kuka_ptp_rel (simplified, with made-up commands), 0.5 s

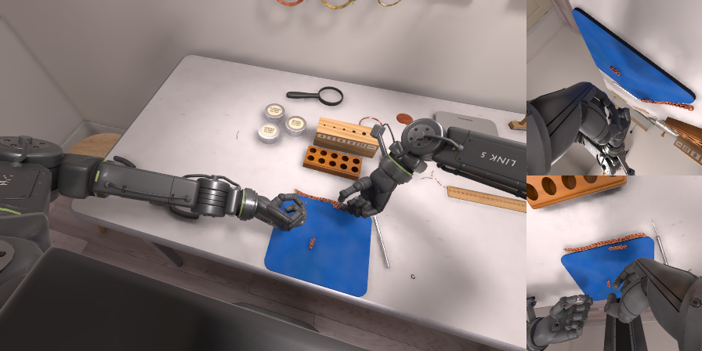R joints 81 39 -107 93 -54 69 -81, 400 -64 832, -59 78 -23, -4 -31 -95, 3, tips 14 28 91, 15 51 92, 5 37 62, -8 34 55, -18 33 50. L joints 51 53 -97 120 25 5 -81, 390 6 822, 75 -66 -6, 64 69 34, 0, tips 15 -34 90, 16 -44 92, 5 -37 56, -8 -35 50, -18 -34 45. Torso joints 668. Camera 121 20 1324, 52 15 -84, 28 -96 0

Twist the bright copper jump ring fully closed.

R: PTP_REL {A1 -0.39, A2 -2.54, A3 0.24, A4 0.67, A5 -0.62, A6 -1.89, A7 2.78}
R: GRIP(2.5)
L: PTP_REL {A1 12.66, A2 -4.23, A3 -12.86, A4 -7.80, A5 -12.07, A6 15.09, A7 -0.55}
